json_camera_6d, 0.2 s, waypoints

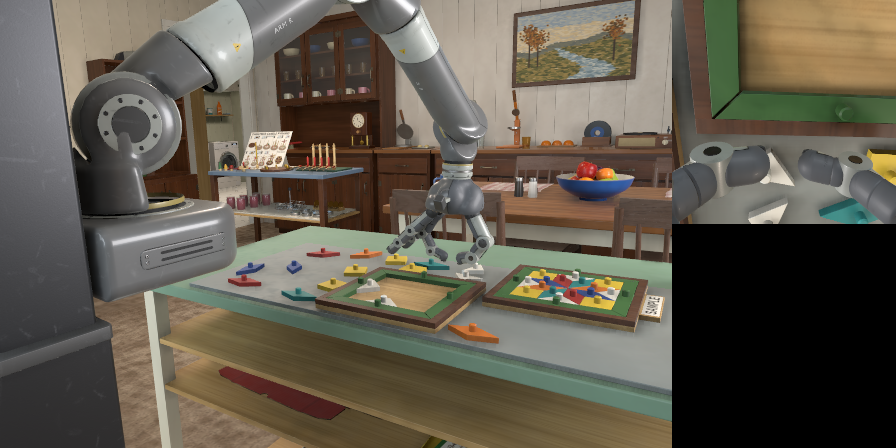R 242 76 1069, -1 97 23, -82 -14 56, 19, tips 0 -22 158, 30 125 157, 0 20 160, -30 123 158. Base. Camera 357, -4 -98 -19
{"arm": {"position": [0.242, 0.076, 1.069], "rotation": [-0.572, 0.180, -0.800, -0.820, -0.135, 0.556], "gripper": 0.019, "thumb": [0.000, -0.022, 0.158], "index": [0.030, 0.125, 0.157], "middle": [0.000, 0.020, 0.160], "ring": [-0.030, 0.123, 0.158]}, "base": [0.000, 0.000, 0.000]}

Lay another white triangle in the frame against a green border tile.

{"arm": {"position": [0.269, 0.083, 1.093], "rotation": [-0.572, 0.191, -0.798, -0.821, -0.136, 0.555], "gripper": 0.019, "thumb": [0.000, -0.022, 0.158], "index": [0.030, 0.125, 0.157], "middle": [0.000, 0.020, 0.160], "ring": [-0.030, 0.125, 0.157]}, "base": [0.000, 0.000, 0.000]}
